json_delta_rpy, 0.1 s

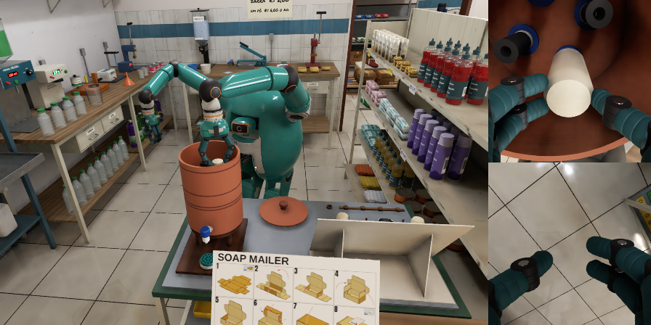R 307 -474 980, 0 0 -100, 2 100 0, 28, tips 0 -23 145, 12 22 146, -12 22 147. L 571 229 1170, 1 3 -100, -78 62 1, 34, tips 0 26 145, 12 -26 146, -12 -25 146. Base. Camera 1266 884 1666, -70 -54 -47, -60 80 -4

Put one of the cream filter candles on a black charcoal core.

{"left": {"position": {"x": -0.1, "y": 0.2, "z": -2.5}, "grip": 0.15}}
